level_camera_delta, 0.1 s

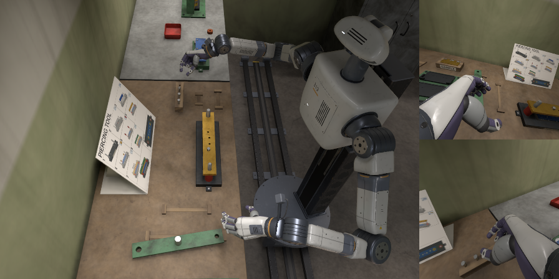R -73 1058 1237, -45 70 -56, -78 0 63, 14, tips 15 26 125, 15 67 125, 7 43 74, -10 40 66, -21 39 59. L 136 1021 486, -28 65 71, 93 0 36, 70, tips 15 -4 124, 21 -90 125, 4 -90 126, -13 -89 122, -28 -92 108. Base. Camera 1219, 3 79 61, 100 -4 0

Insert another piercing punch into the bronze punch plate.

R498504500500500500499t500500500i500500500m500500500r500500500l500500500 L500500500500500500499t500500500r500500500l500501501 B500500500
